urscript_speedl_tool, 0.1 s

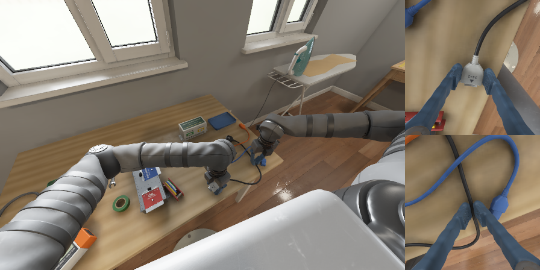R 268 603 359, 1 100 0, 98 -1 21, 5. L 52 592 229, 0 100 0, 57 0 -82, 38. Camera 625, 0 75 67, 100 0 0

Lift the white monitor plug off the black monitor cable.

speedl(in_tool([-0.099, -0.018, -0.069, 0.03, -0.22, 0.14]), a=5) # right
rq_move(255) # right
speedl(in_tool([-0.046, -0.023, -0.081, -0.01, 0.00, 0.20]), a=5) # left
rq_move(197) # left
